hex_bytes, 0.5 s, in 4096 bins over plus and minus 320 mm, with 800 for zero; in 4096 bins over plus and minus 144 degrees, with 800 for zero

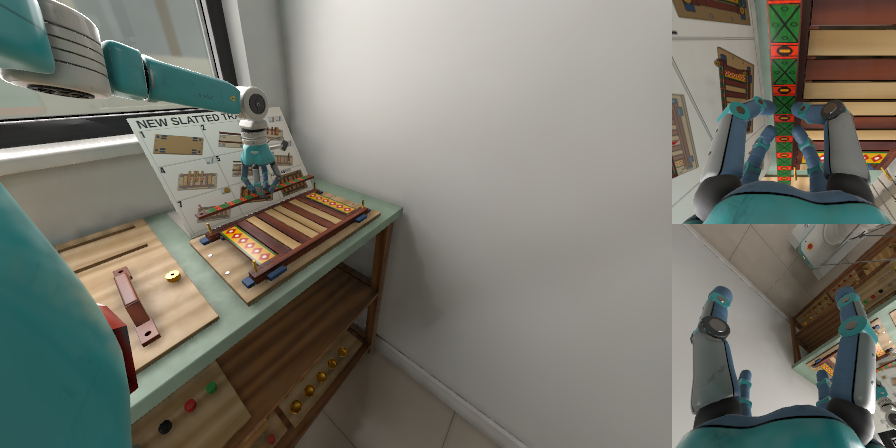R 291 -64 144, 0 100 0, -74 0 67, 126, tips 0 -73 123, 72 0 123, 0 72 123, -72 0 123. L -204 251 586, -1 100 0, 100 1 6, 28, tips 0 20 121, 21 0 123, 0 -21 123, -22 0 123. Base. Head 42 32. Camera 331, 0 53 85, 100 0 0

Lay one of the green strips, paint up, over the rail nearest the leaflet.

8008008008008008000008008008008008008008008008008008008007A2855823800800800E4F800800800800800800800800800800800800800800800800800
